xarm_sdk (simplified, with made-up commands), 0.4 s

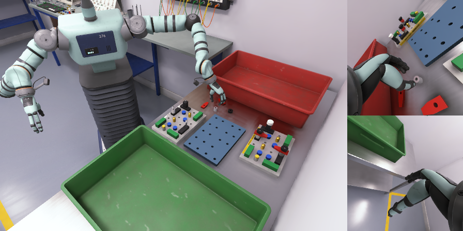R 509 -291 193, 0 0 -100, 100 0 0, 81, tips 13 -10 103, 18 89 104, 3 90 105. L 511 535 64, 0 0 -100, -80 -60 0, 32, tips 13 -17 104, 20 -62 106, 5 -62 105. Base. Camera 1290 37 783, -71 23 -67, 33 94 -3
right.set_servo_cartesian([508.6, -290.5, 192.6, -180.0, -0.2, 89.8])
right.set_gripper_position(850)
right.move_thumb(12.7, -10.4, 103.3)
right.move_index(17.8, 89.0, 104.3)
right.move_middle(3.4, 89.6, 105.3)
left.set_servo_cartesian([511.2, 535.2, 63.6, -179.9, 0.2, -53.2])
left.set_gripper_position(334)
left.move_thumb(13.0, -17.4, 104.3)
left.move_index(19.9, -61.7, 105.5)
left.move_middle(5.3, -61.7, 105.0)
base.move(0.0, 0.0, 0.0)

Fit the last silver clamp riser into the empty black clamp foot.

right.set_servo_cartesian([508.5, -290.9, 192.6, -180.0, -0.3, 89.8])
right.move_thumb(12.6, -10.3, 103.3)
left.set_servo_cartesian([511.1, 534.5, 56.7, -179.7, 0.2, -53.1])
left.set_gripper_position(333)
left.move_thumb(13.1, -17.2, 104.4)
base.move(0.0, -0.1, 0.0)
